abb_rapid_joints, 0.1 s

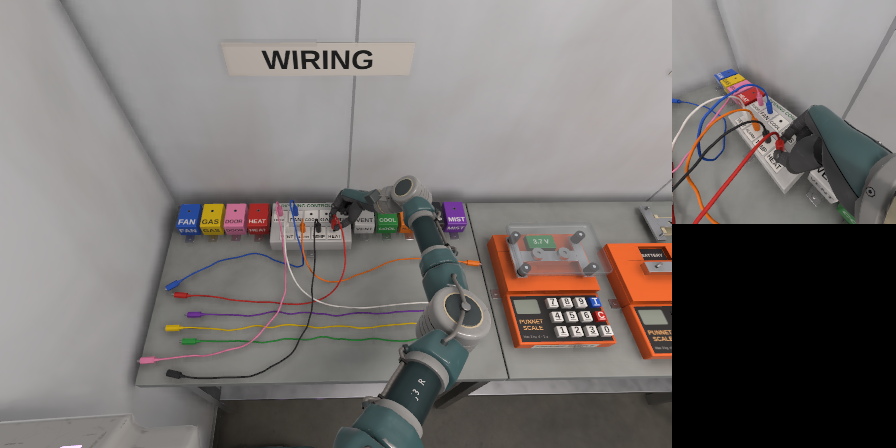R joints 68 41 -76 48 129 -62 -30, 656 -195 80, -30 53 -79, 86 51 1, 2, tips 16 36 124, 16 60 126, 7 45 62, -10 43 56, -22 42 51. Torso joints 687. Base. Camera 114 -176 910, 54 -2 -84, -2 -100 1
MoveAbsJ [68.4,40.7,-75.6,47.9,129.3,-62.0,-29.8], vmax, fine, tool0;
g_MoveTo 2.0;
Set_thumb [15.6,35.5,124.2];
Set_index [16.2,59.7,125.8];
Set_middle [6.5,45.4,62.1];
Set_ring [-10.2,42.7,56.0];
Set_little [-21.8,41.5,50.8];
Set_torso [686.6];
Set_base [0.0,0.0,0.0];

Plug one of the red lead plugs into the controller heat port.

MoveAbsJ [67.7,40.6,-75.4,47.6,129.2,-61.6,-30.5], vmax, fine, tool0;
g_MoveTo 0.0;
Set_thumb [18.0,51.6,118.4];
Set_index [18.5,43.7,119.8];
Set_middle [6.5,45.4,62.0];
Set_ring [-10.6,42.2,55.6];
Set_little [-21.1,40.8,51.2];
Set_base [-0.1,-0.1,0.0];
